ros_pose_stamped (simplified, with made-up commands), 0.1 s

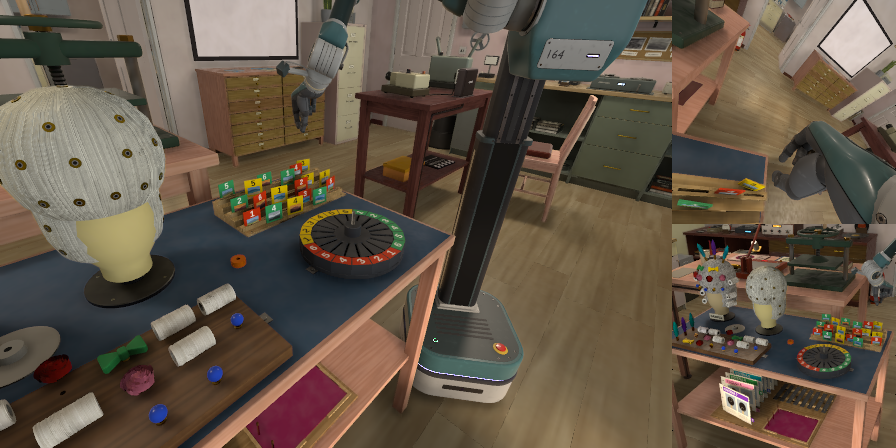R 3 -615 191, -7 -6 -100, -81 -58 10, 5, tips 15 32 124, 16 62 125, 6 43 74, -10 40 66, -22 39 59. Base. Camera 943 -396 414, -86 -9 -50, -13 99 4
pose: {position: {x: 0.0029, y: -0.6153, z: 0.1907}, orientation: {x: 0.888, y: -0.458, z: -0.018, w: 0.046}}
gripper: {position: 0.0053}
thumb: {thumb_x: 0.0153, thumb_y: 0.0321, thumb_z: 0.1241}
index: {index_x: 0.0155, index_y: 0.0615, index_z: 0.1251}
middle: {middle_x: 0.0063, middle_y: 0.0434, middle_z: 0.0743}
ring: {ring_x: -0.0098, ring_y: 0.0402, ring_z: 0.0657}
little: {little_x: -0.0215, little_y: 0.0390, little_z: 0.0595}
base: {forward: 0.0000, left: 0.0000, turn_left: 0.000}

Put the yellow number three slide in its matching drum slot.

pose: {position: {x: 0.0034, y: -0.6144, z: 0.1833}, orientation: {x: 0.888, y: -0.458, z: -0.018, w: 0.046}}
thumb: {thumb_x: 0.0153, thumb_y: 0.0321, thumb_z: 0.1242}
index: {index_x: 0.0158, index_y: 0.0617, index_z: 0.1250}
middle: {middle_x: 0.0062, middle_y: 0.0432, middle_z: 0.0741}
ring: {ring_x: -0.0093, ring_y: 0.0403, ring_z: 0.0659}
little: {little_x: -0.0213, little_y: 0.0390, little_z: 0.0594}
base: {forward: -0.0001, left: -0.0001, turn_left: 0.000}
